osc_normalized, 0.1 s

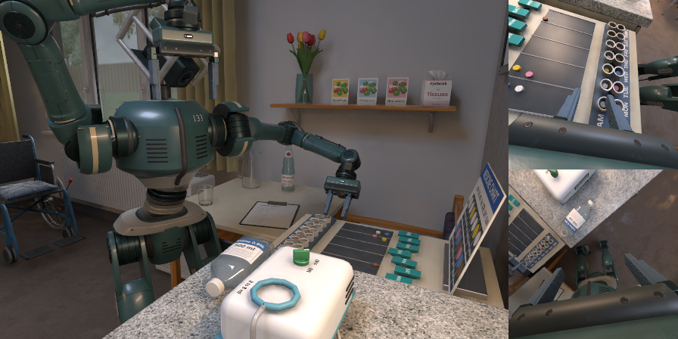R 347 -64 1284, 0 0 -100, 0 -100 0, 110. L 302 446 907, 29 -64 -71, -90 -44 2, 46. Base. Camera 999 -333 1287, -81 54 -23, 56 83 0

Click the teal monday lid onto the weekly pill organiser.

[0.000, 0.000, 0.000, 0.000, 0.000, 0.000, -1.00, 0.031, 0.012, 0.014, 0.000, 0.000, 0.000, 0.17, 0.000, 0.000, 0.000]
